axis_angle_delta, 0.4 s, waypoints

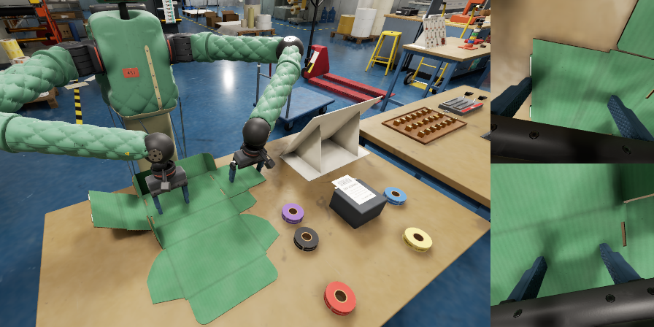R 808 -74 16, 12 0 -99, 5 -100 0, 78. L 785 207 17, -21 -5 -98, 5 -100 4, 110. Base. Camera 1384 -137 611, -68 39 -62, 49 87 1

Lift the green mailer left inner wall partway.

right position: -0.1 0.1 -1.2; rotation: 0.57 0.35 0.75 0.2
left position: -0.6 0.2 1.4; rotation: -0.91 0.01 -0.42 14.8
base: 0.0 0.0 0.0
